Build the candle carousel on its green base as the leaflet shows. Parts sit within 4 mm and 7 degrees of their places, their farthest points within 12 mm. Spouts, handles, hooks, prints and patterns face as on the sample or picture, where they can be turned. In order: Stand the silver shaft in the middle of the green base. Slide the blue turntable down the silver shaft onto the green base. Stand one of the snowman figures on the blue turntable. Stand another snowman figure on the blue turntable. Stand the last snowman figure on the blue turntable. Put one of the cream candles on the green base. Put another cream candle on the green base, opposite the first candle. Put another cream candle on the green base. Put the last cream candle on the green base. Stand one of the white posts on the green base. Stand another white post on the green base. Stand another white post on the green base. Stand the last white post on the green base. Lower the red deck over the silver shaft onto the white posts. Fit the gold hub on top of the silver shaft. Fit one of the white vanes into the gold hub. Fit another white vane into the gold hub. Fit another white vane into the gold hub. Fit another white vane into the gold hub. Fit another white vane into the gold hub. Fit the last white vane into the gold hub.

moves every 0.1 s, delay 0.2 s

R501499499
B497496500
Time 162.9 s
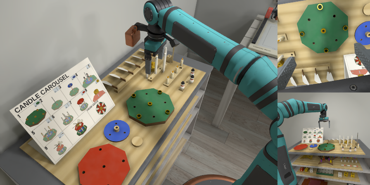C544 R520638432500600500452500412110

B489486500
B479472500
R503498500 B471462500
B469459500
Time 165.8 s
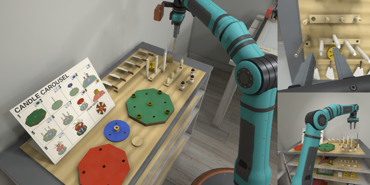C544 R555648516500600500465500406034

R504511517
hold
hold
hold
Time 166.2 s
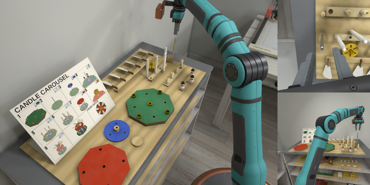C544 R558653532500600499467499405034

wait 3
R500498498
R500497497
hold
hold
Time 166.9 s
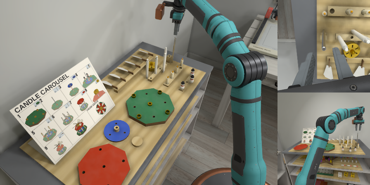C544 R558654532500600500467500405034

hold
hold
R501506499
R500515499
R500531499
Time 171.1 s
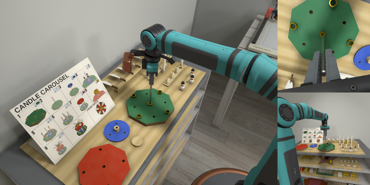C544 R518664434500600499493499400008

R501499500
hold
R501499501
R501499500
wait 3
R500501499
R500503500
R500506500
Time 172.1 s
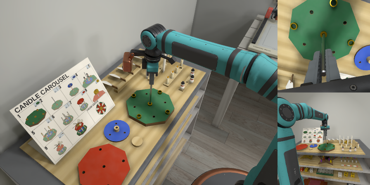C544 R519664435500600499493499400008

R500506500
R501507499
R501506499
R501507499
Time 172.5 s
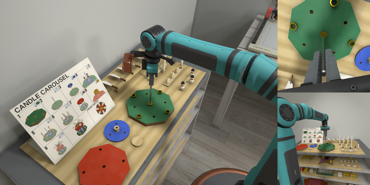C544 R518666435500600499493499400008

R501507499
R500507499
R500507499
R500506499
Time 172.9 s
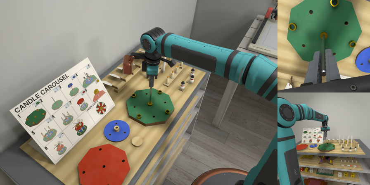C544 R518668435500600499493499400008

R501506499
R501506499
hold
hold
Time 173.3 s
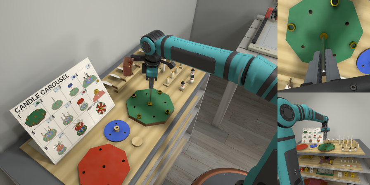C544 R518671435500600499493500400008

hold
hold
R500500499501500500540
R500500499501500500540
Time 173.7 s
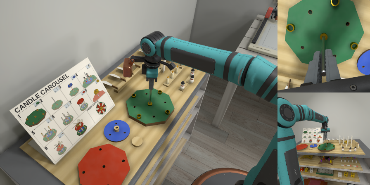C544 R518672435500600500493500400008

R501499499501500500531
hold
hold
R500494499
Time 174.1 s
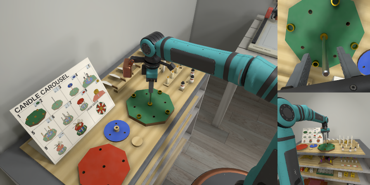C544 R518672435500600500493500400050

R500486499
R500474499
R501462499
R497463498500498499500
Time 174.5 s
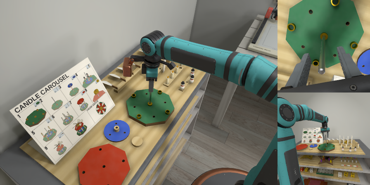C544 R518670435500600500493500400050

R491474495500497498500
R478495489500493495500
R465514480500489491500
R455528471500485488500
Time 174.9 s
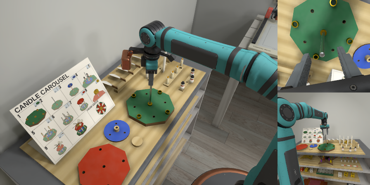C544 R517660434501600500495500400050

R450535463500483485496
R449537457501482485500
R450538454502482485500
R452538451503481485500
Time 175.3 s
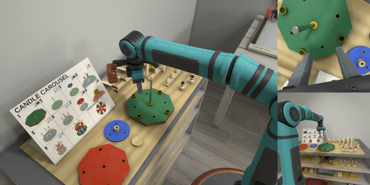C544 R503668426514599502511500401046

R454539449504481486500
R459539448505482486500
R464541450505484488500
R474538459504488490500
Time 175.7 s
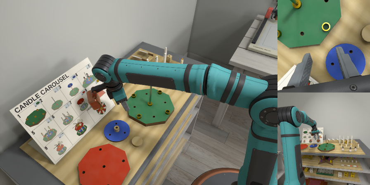C544 R488681411529595510531500405046

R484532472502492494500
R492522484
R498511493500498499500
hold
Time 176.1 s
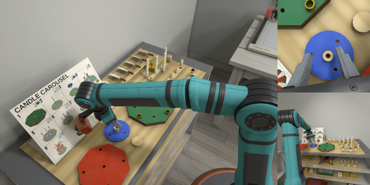C544 R479693398538591518543500410046

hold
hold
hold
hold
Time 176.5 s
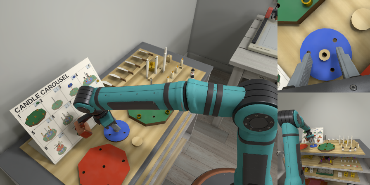C544 R479695397538591519544500410046

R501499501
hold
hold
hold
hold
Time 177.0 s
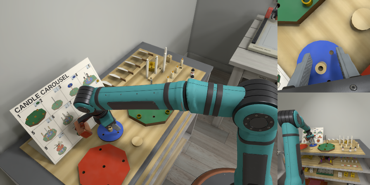C544 R479695397538591519544500410046

R497498501500496500500
R492497501500491500500
R485495501500484500500
R480495500500479500500
R482498500500481500500
R487502500500486500500
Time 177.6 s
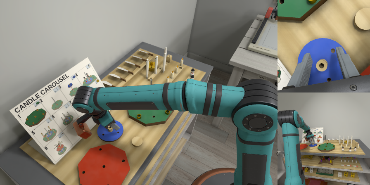C544 R477694398537591522551500414046

R493503500
hold
R500500500500499501500
hold
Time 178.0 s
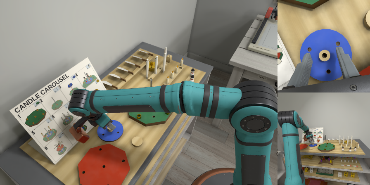C544 R471695398533590528565500424046

hold
hold
R501504500
R501511500
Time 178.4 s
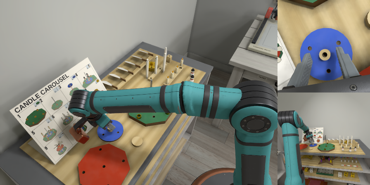C544 R471695398532591528566500425046

R501519500
R501523500
R501518500
R500511500
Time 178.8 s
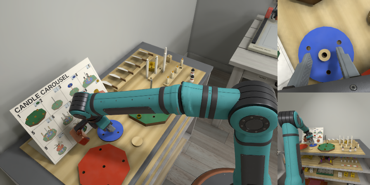C544 R471699398532591528566500425046

hold
R501501500500500500460
R501499500500500500460
R501499500500500500460
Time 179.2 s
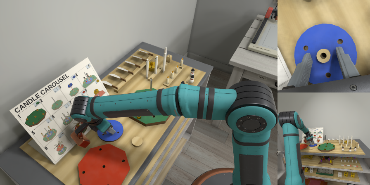C544 R471703397532591528566500425046

hold
R501497500
R502490500
R503480501500499500500
R506463505500497500500
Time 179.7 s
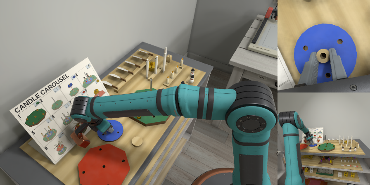C544 R471703397532591528566500425022

R511447511500495500500
R519435518500491500500
R527430524500488500500
R534431530500484500500
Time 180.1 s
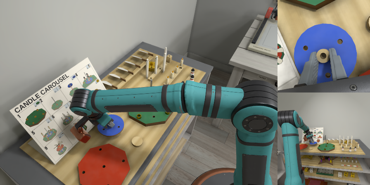C544 R473692399531591529568500427022

R540434534501481500500
R544438537501478500500
R548442538501477500500
R551448539500475500500
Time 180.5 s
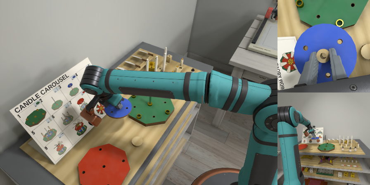C544 R483671409525591534580500440022

R554454541500474500500
R557462542501472500500
R559471542501472500500
R555485538501474499500
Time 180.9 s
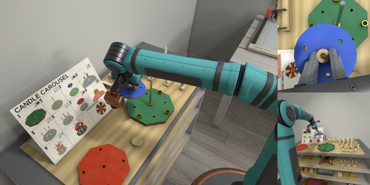C544 R499655421515591539593500464022

R548497533501478499500
R533509522501486499500
R520514513501492500500
hold
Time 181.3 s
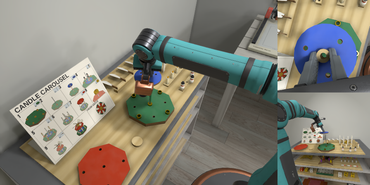C544 R515650433504591542600500491022

R503507501
R501501499
hold
hold
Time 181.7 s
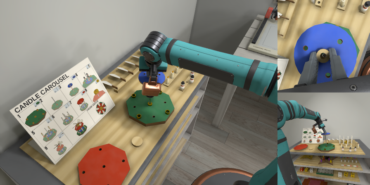C544 R519654435502590543600500496022

hold
hold
hold
R500499498
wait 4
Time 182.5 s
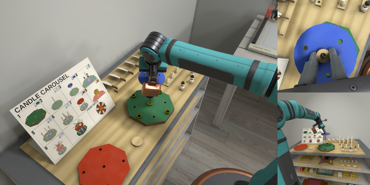C544 R518654435502590543600500496022

R501499499
R501501499
R501503499
R501505499
R501506499
R501507499
R501507500
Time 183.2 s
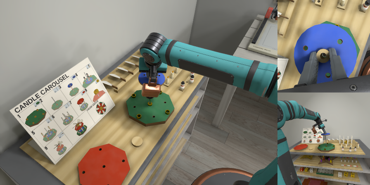C544 R518655435502590543600500496022

R501505500
hold
hold
hold
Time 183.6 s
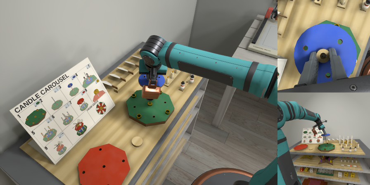C544 R518658435502590543600500496022

R500508499
R500519499
R500534499
R501544499
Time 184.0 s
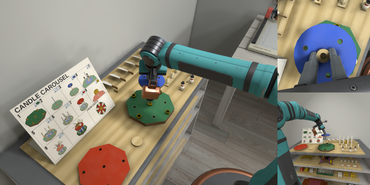C544 R518658435502590543600500496022

R501551500
R501553499
R501554499
R501553499
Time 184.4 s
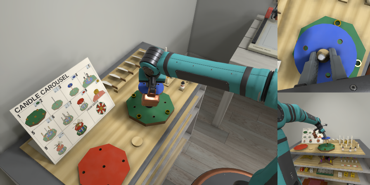C544 R518671435502590543600500496022

R501549499
R501543499
R501529499
R501516499500500501524
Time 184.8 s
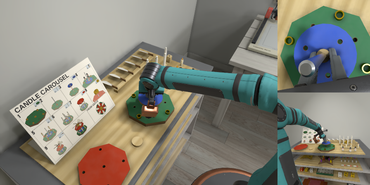C544 R518688435502590543600500496022

hold
hold
hold
R500498499
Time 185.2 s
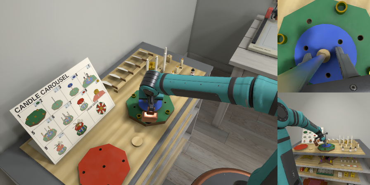C544 R518696435501590543600501496046

R500490499
R501478499
R501456500
R502437502
R503421506499502500500
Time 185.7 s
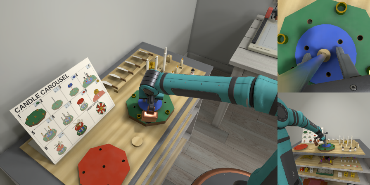C544 R518694435501590543600501496046

R506416511498503500500
R511426519497506500500
R520443529496509500500
R533472539495514500500
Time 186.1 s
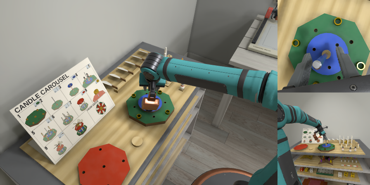C544 R519672436501591542600501495046

R546498547494517501503
R557521549493519501500
R564533547492520502500
R567542542492520502500
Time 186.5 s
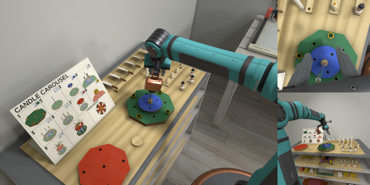C544 R527660447506593536598501482049

R568547537492520502500
R566550532493520502500
R562550526494519503500
R548544518496515502500
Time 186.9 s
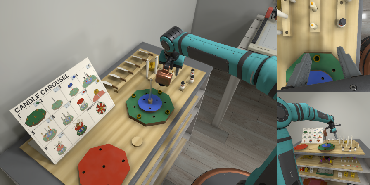C544 R547671461510596526592500462049

R532535511497510502500
R516522505
R507511501
hold
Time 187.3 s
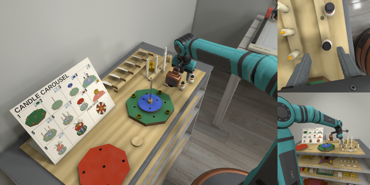C544 R563686468511598518584500446049

hold
hold
hold
R500504499
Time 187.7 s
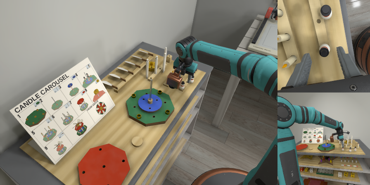C544 R565689469511598517583500445049

R500511499
R500524499
R500533499
R500536499
R500531499
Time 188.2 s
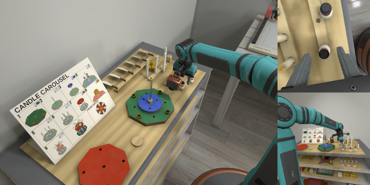C544 R565694469511598517583500445049

R501521499
R501511499
hold
R500500499500500500460
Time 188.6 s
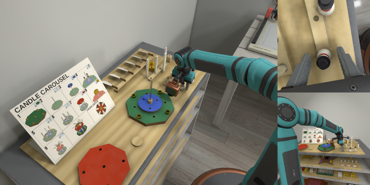C544 R565703469511598517583500445049

R500499499500500500460
R500498499500500500460
R500498499500500500475
R500497499
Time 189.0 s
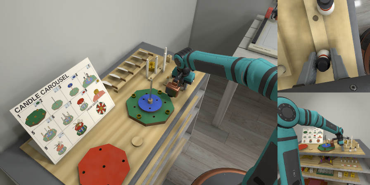C544 R565704469511598517583500445024

R500491499
R500482497
R499470490500501500500
R496462479500502500500
R488461461500504500500
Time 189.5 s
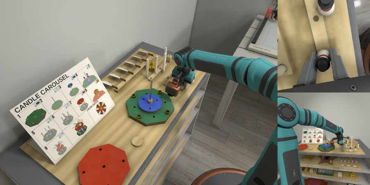C544 R565702469511598517583500445024

R479465445500505500500
R469470434500506500500
R462474431500507500500
R456476432500508500500
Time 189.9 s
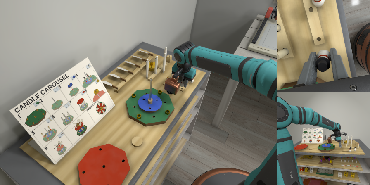C544 R562691460512598517581500442024

R451476434500508500500
R446475438499509501500
R442475444499509501500
R439476454499509501500
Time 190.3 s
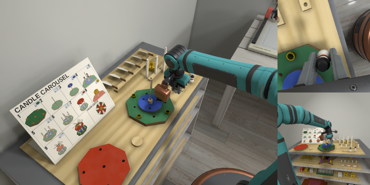C544 R549683439514598517576500436024

R438482465499508500500
R445495481499507500500
R456511496499506500500
R471532507
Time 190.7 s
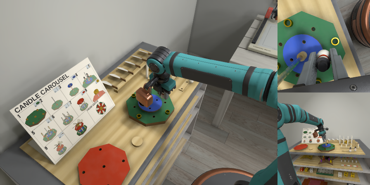C544 R531676424515598515570500429024

R483547512500502501500
R492548509
R497539505
R500524502
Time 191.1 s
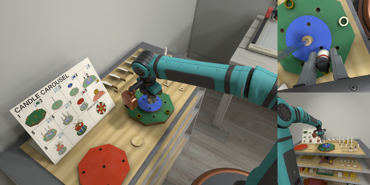C544 R519683424516598513566499425024

R501511500
hold
hold
hold
